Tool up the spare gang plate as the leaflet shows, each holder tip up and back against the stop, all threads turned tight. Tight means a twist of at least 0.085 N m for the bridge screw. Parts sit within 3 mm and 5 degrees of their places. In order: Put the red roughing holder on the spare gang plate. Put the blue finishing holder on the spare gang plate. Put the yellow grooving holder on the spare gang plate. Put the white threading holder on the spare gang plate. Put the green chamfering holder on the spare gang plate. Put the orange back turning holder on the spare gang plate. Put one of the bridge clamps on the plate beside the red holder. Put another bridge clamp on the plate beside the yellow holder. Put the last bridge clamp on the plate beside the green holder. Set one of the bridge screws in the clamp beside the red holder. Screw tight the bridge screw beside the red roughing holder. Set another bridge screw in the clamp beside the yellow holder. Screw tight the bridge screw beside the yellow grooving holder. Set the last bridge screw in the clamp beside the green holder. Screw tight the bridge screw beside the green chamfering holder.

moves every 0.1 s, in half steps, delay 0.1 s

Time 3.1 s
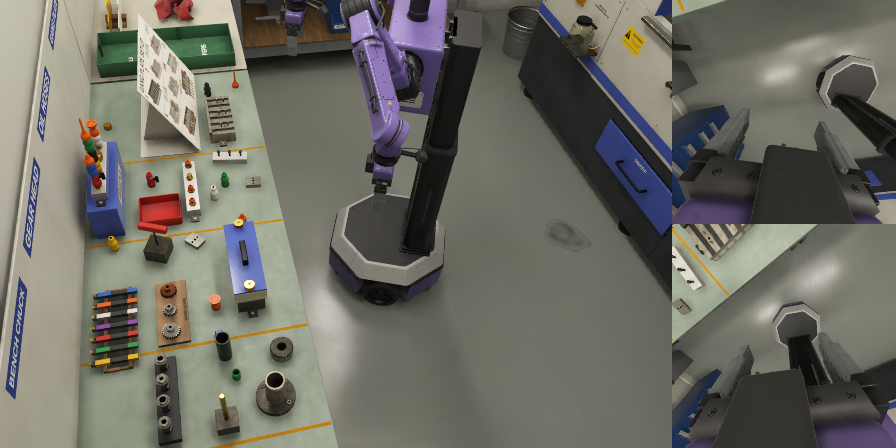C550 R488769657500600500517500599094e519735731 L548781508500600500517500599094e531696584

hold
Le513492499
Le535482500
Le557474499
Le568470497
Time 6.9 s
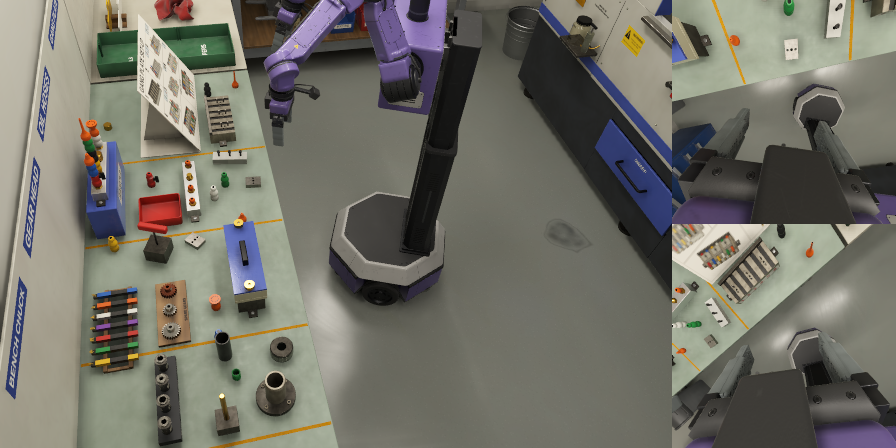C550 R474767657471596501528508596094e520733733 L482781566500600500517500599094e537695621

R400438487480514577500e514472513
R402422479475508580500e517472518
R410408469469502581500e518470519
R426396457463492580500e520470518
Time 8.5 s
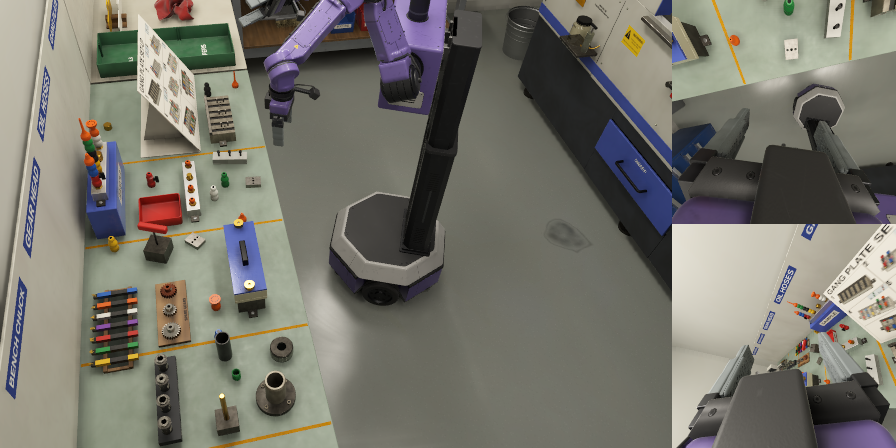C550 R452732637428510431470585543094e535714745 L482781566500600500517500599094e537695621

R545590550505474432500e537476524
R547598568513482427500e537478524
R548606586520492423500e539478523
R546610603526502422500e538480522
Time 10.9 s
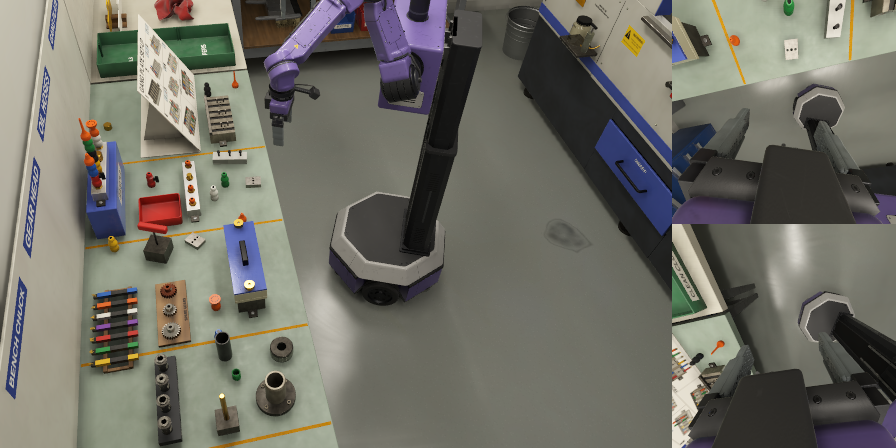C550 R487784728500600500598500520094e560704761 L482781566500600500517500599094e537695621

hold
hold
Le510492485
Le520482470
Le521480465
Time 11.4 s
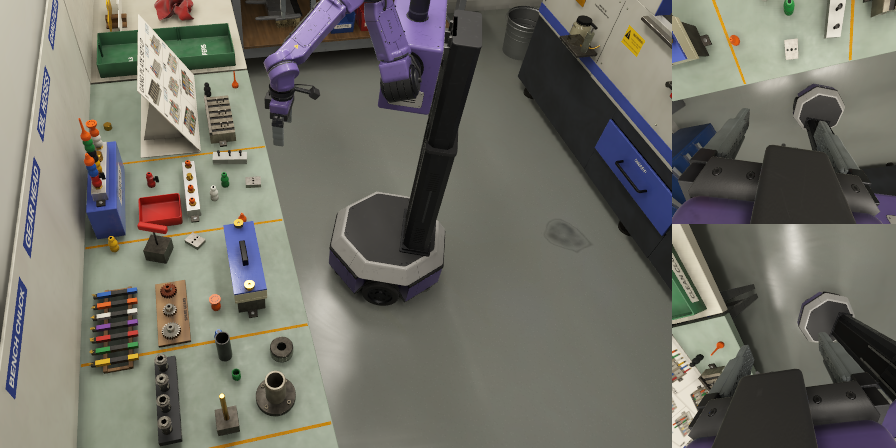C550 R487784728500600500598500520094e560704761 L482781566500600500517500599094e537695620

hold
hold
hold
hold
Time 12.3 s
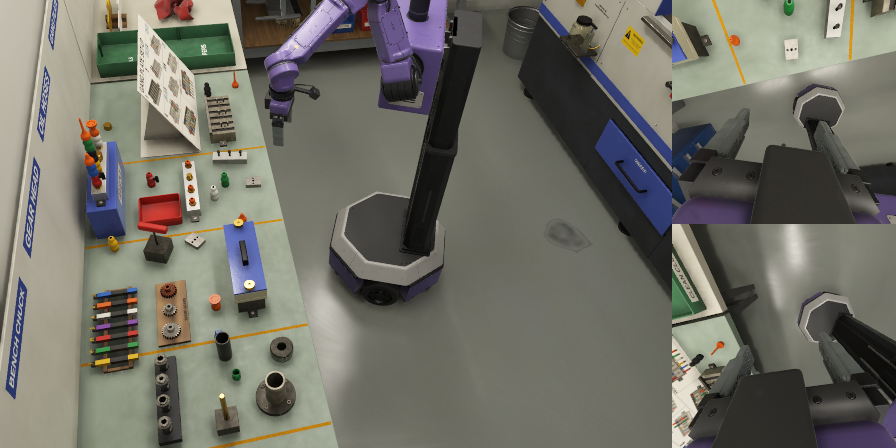C550 R487784728500600500598500520094e560704761 L482781566500600500517500599094e540692616

B500500520
L501500497 B500500531
B500500540
R500498496 B500500548
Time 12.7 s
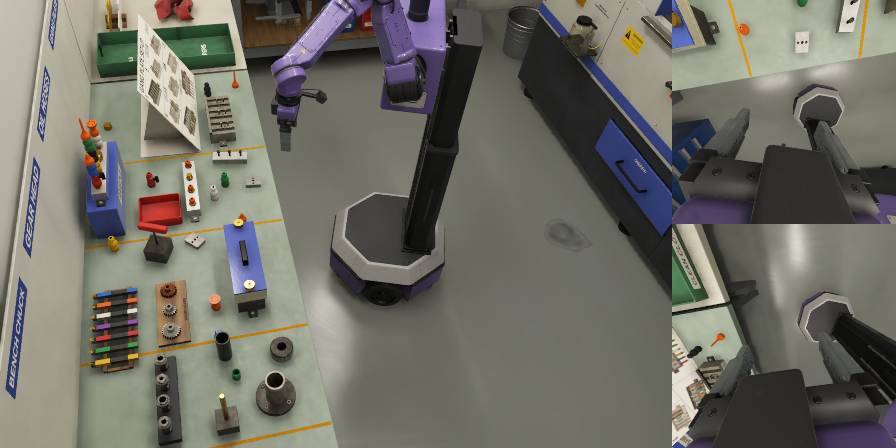C550 R483784721500600500597500526094e555704759 L488781559500600500510500599094e542692613

L502500496 B500500555
R499500498 B500500562
R499500498 B500500568
B500500574
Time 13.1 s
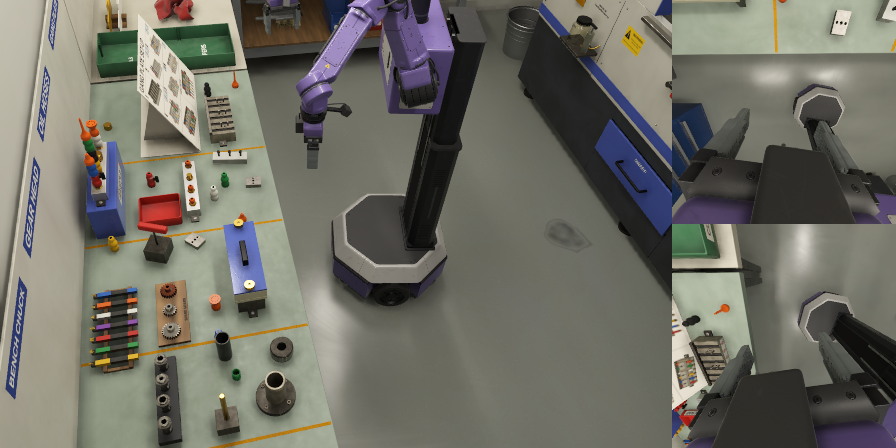C550 R473784701500600500591500542094e539704751 L506781542500600500494500600094e550692605

B500500578
L502500499 B500500581
R502500499500498500500 B500500583
B500500584
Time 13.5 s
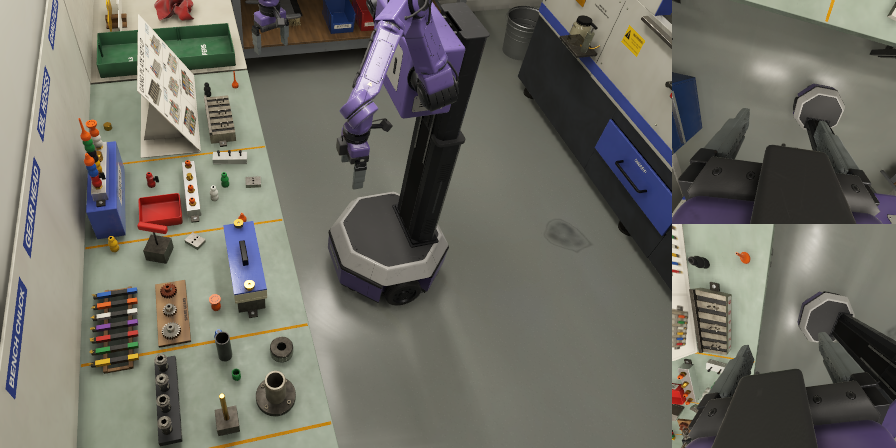C550 R466784672500600500579500562094e519704736 L534781525500600500471500596094e562692597

B500500584
B500500582
B500500580
B500500576
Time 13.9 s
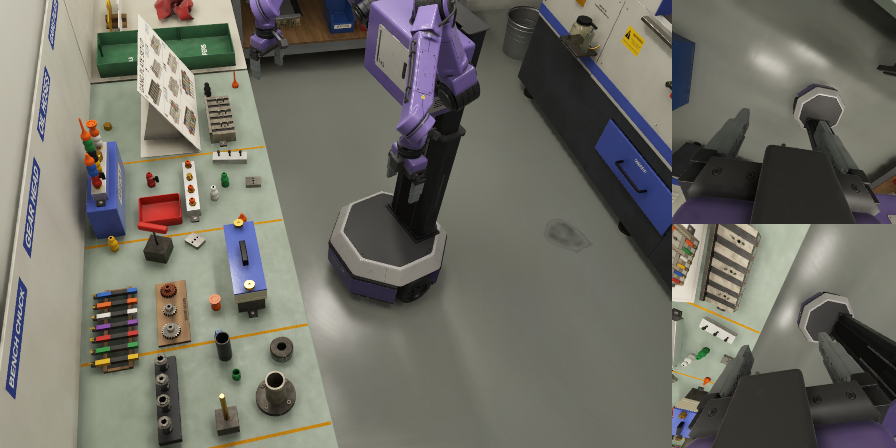C550 R466784640500600500561500579094e501704716 L568781514500600500449500586094e577692591

B500500571
B500500565
B500500558
B500500551
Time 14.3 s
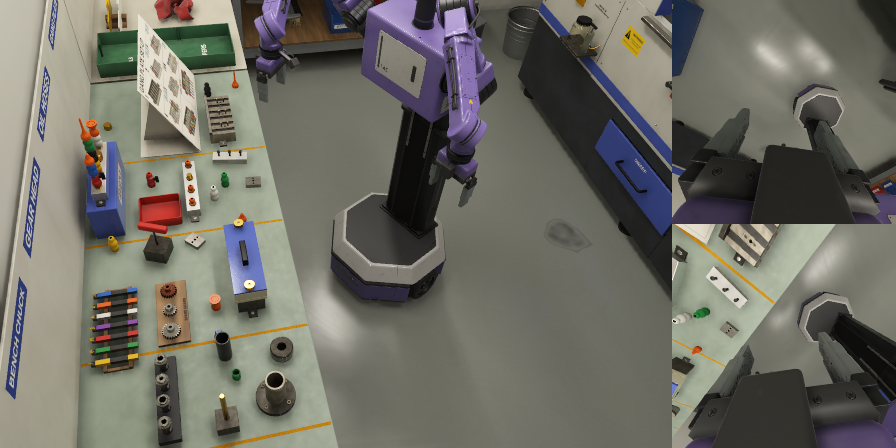C550 R472784614500600500543500590094e491704695 L597781512500600500432500574094e591692589

L498500501 B500500543
R499500503 B500500534
B500500524
R498500504 B500500515
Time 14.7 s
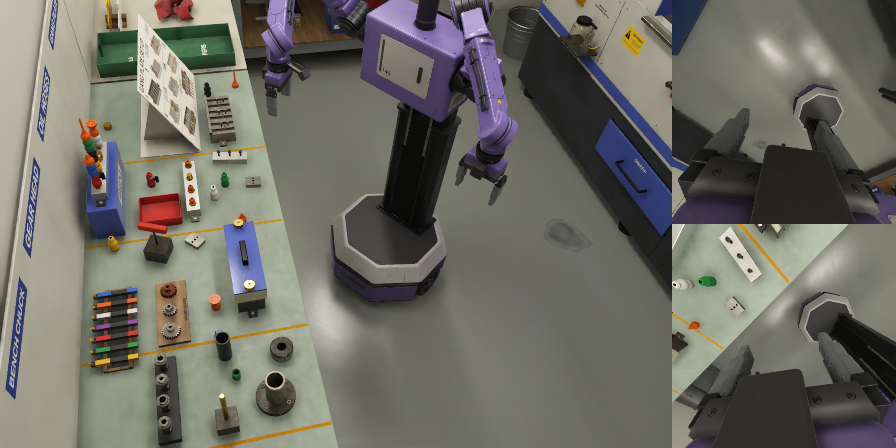C550 R478784600500600500532500595094e487704681 L614781514500600500424500565094e600692589

R498500504500502500500 L496498500
B505500504
B513500507
B522500513
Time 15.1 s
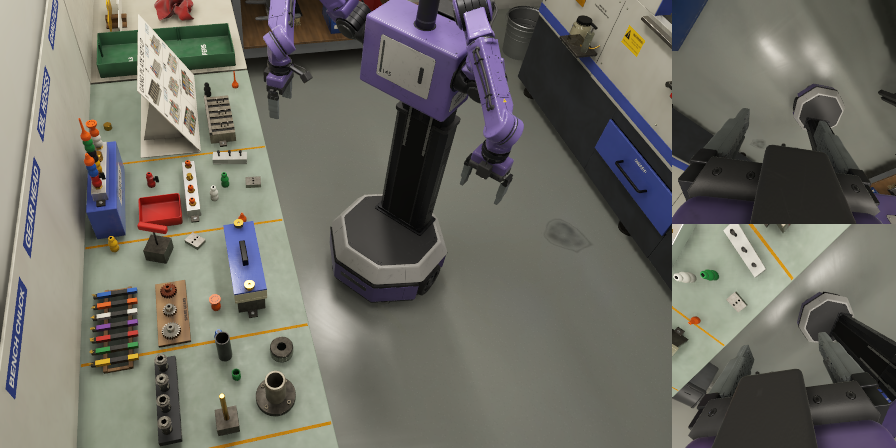C550 R478784598500600500531500595094e486704678 L617781514500600500422500563094e602692589

B530501518
R496502493 B538501523
R499500494 B545501527
L502502499 B551501530
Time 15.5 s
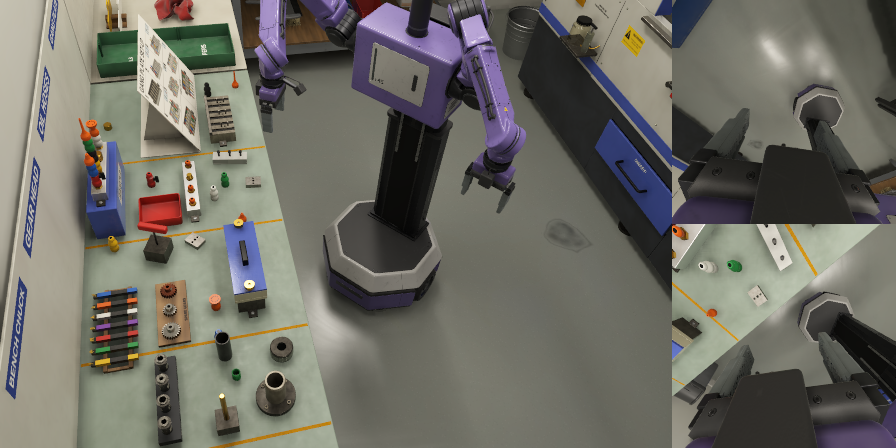C550 R473784580500600500526500597094e477704663 L616781504500600500419500559094e598692580

B557502535
B562502538
R500502496 B567502540
B570503541
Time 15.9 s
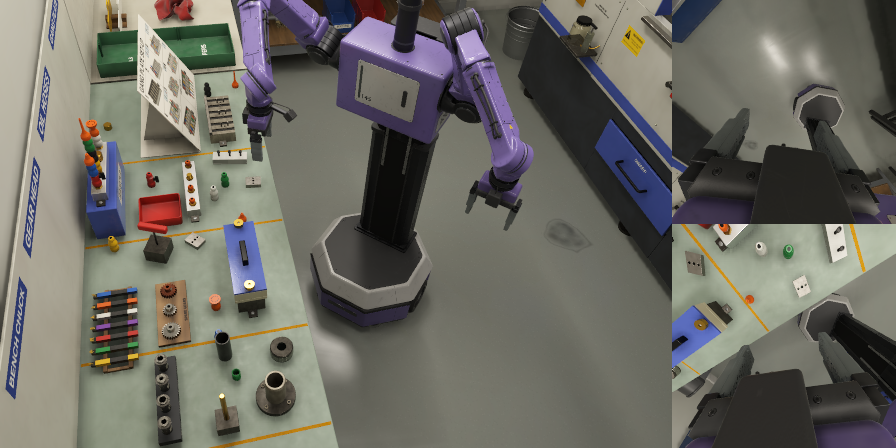C550 R467784548500600500515500599094e463704632 L617781488500600500413500550094e591692562

B572503544
B572503543
B572503542
B572503543
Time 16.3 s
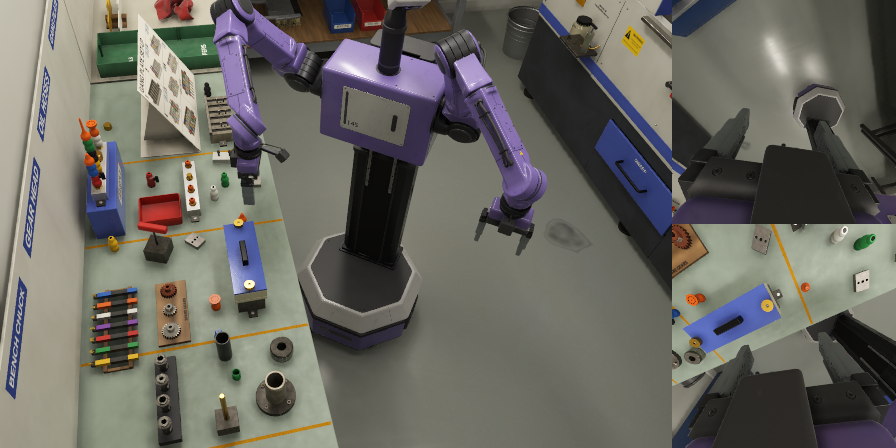C550 R464784508500600500503500600094e450704592 L620781467500600500408500538094e585692538

B570503541
B566503539
B562502537
B557502533
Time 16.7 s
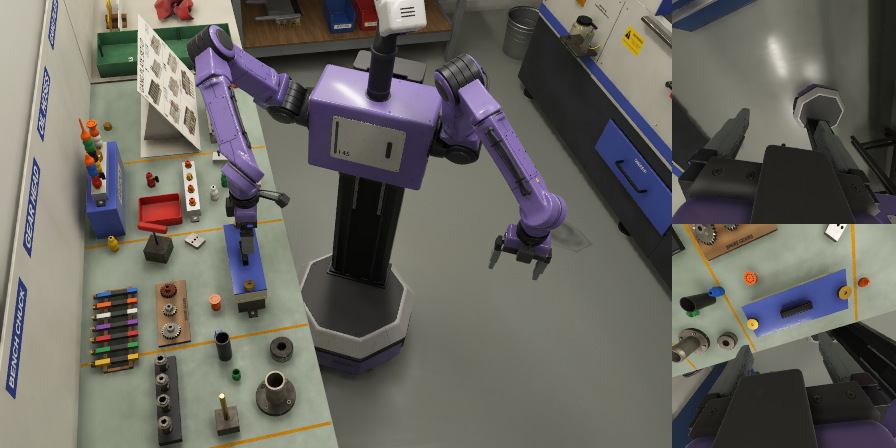C550 R466785469500600501490499600094e441704550 L626781448500600500404500527094e583692514

B551502530
B545502527
B538501521
B529501516
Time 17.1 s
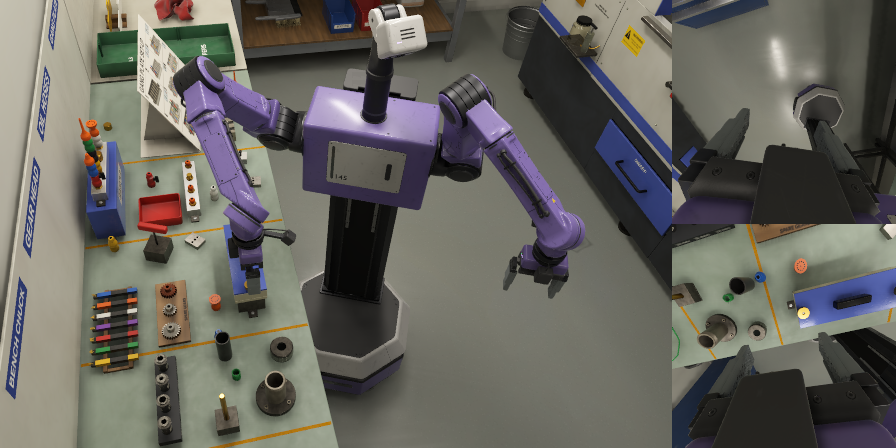C550 R470784442500600501481499598094e439704518 L632781435500600500402500518094e583692496

R499498505 L498498504 B521501512
L499496505 B512501508
hold
hold
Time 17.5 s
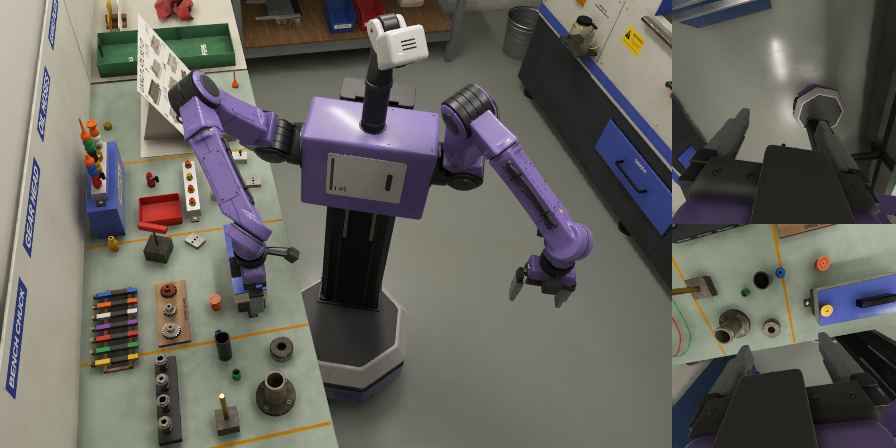C550 R472785432500600501479499598094e438704505 L634782430500600500401500515094e583692488

hold
hold
hold
hold
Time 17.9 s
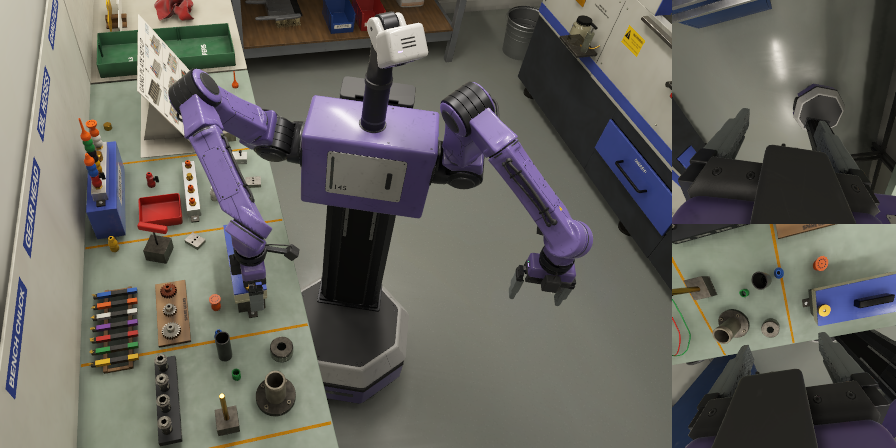C550 R472784433500600500479500598094e438704505 L634781431500600500401500515094e583692488

hold
hold
hold
hold
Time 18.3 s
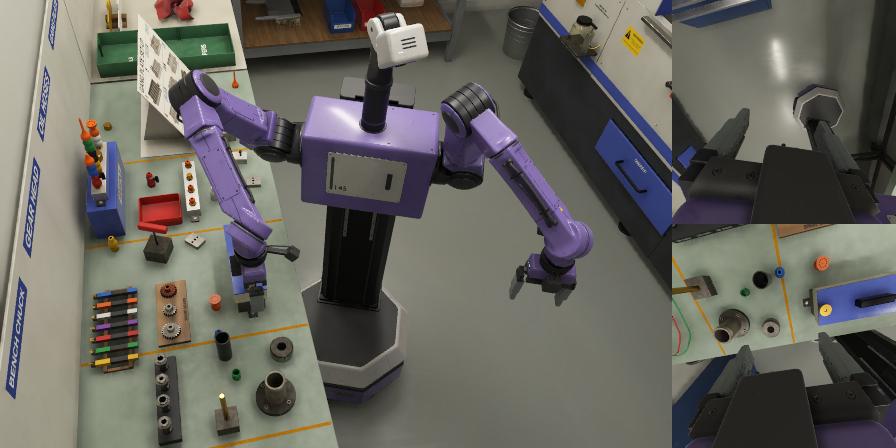C550 R472784433500600500478500598094e438704505 L634781431500600500401500515094e583692488

hold
R466504497499500503460 B500500500
R429508493499500505460
R390510490498500508460e460522519
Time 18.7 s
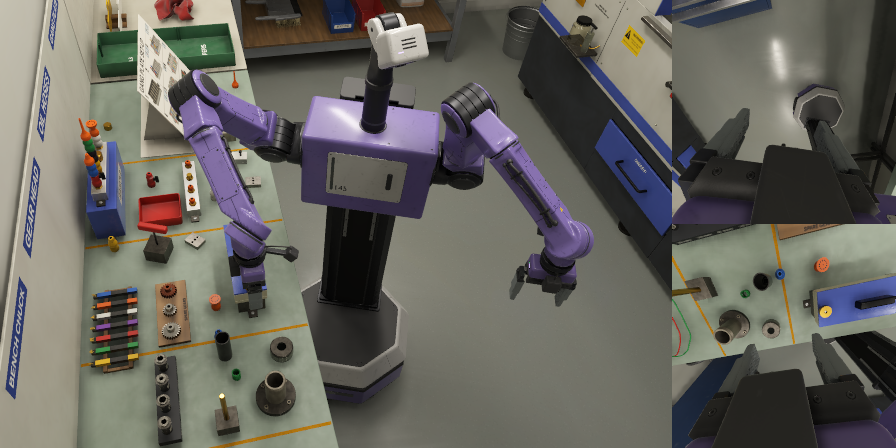C550 R470785432499600500478500598061e438704505 L634781430500600500401500515094e583692488

R367514487498500508472e454530520
R356516487498500508500e452534521
R350518486499500510500e456536519
R350516486497500511500e458536515
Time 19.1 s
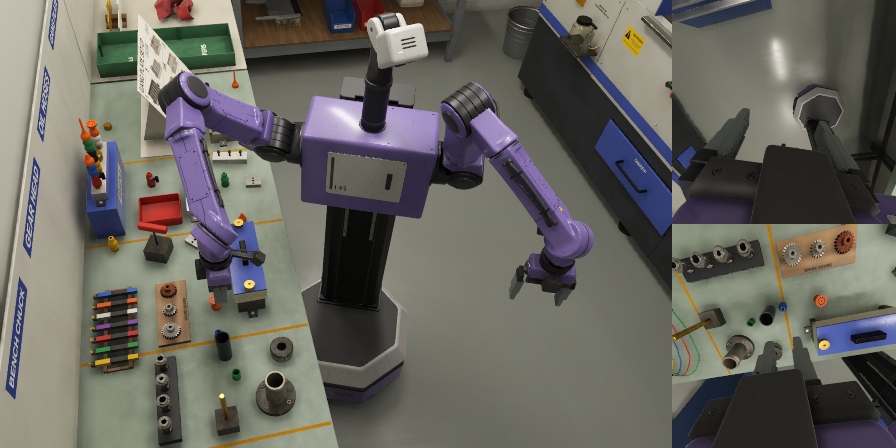C550 R450787430496600499478500598026e431708508 L634781431500600500401500515094e583692488

R350516486498500513500e463536512
R349516487497500511500e466536509
R349516487497500511500e470536504
R349516487497500511500e473536497
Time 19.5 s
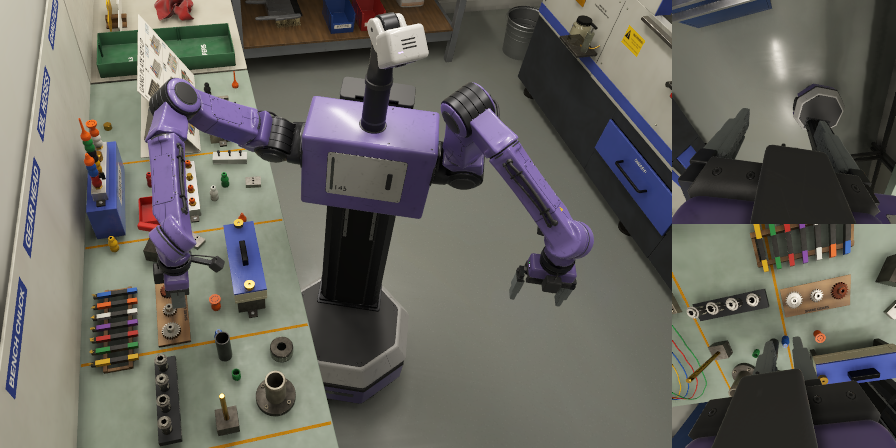C550 R426789428490599498478500598026e425714511 L634781431500600500401500515094e583692488

R349516487498500513500e475538494
R350522486498500513500e479540487
R353530486498500513500e481542479
R360550487498500513500e483548475
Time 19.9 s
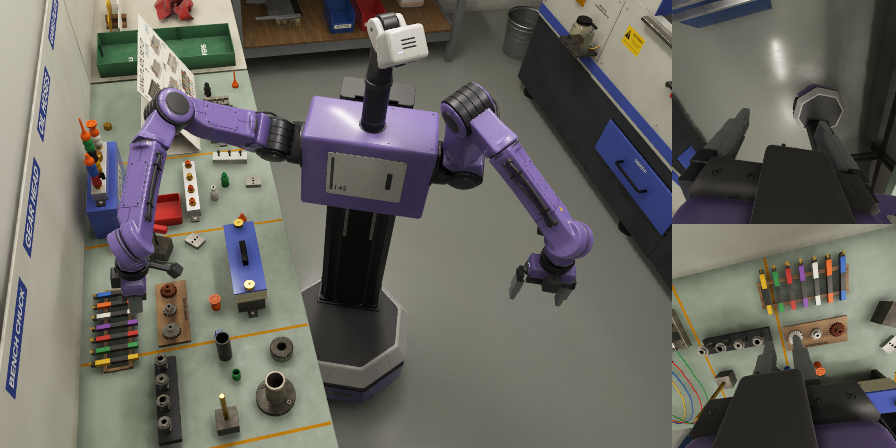C550 R402792426485599497478500598026e421720510 L634781431500600500401500515094e583692488

R372570487496500514500
R394596490496500514500
R421612491496500514500
R450612494497500511500
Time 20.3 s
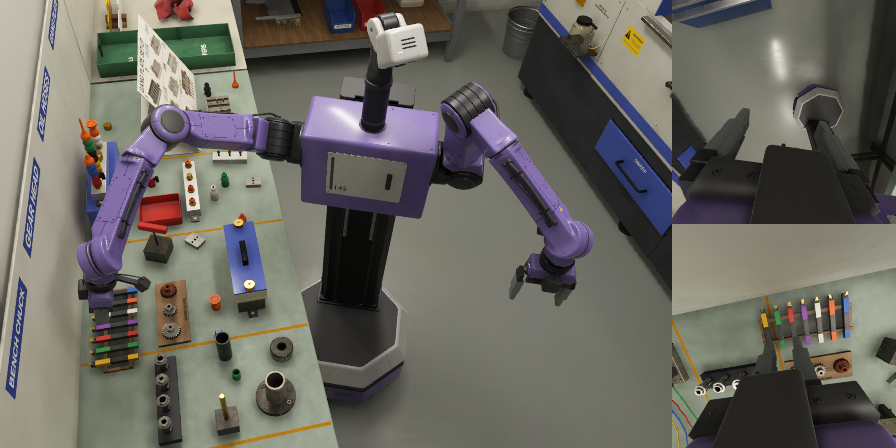C550 R383804424479598496479499598026e418728505 L634781431500600500401500515094e583692488

R475596496
R490564499e495528487
R497534499
hold
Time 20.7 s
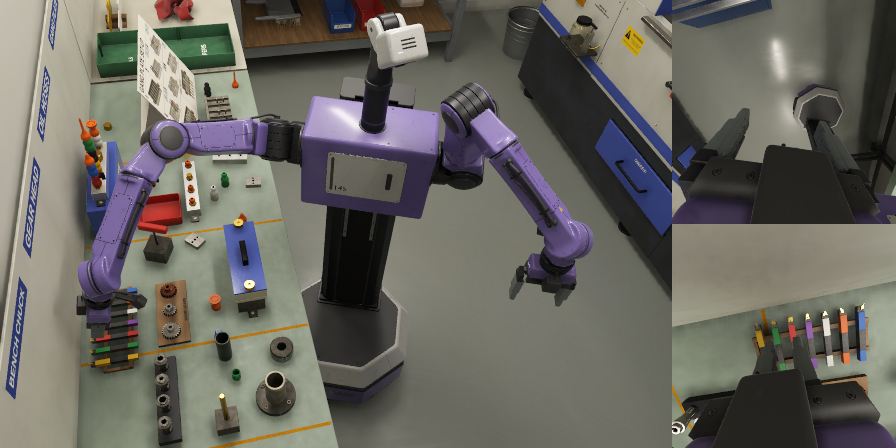C550 R378818424475597495479499598026e418734501 L634781430500600500401500515094e583692488

hold
hold
hold
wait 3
R491520505
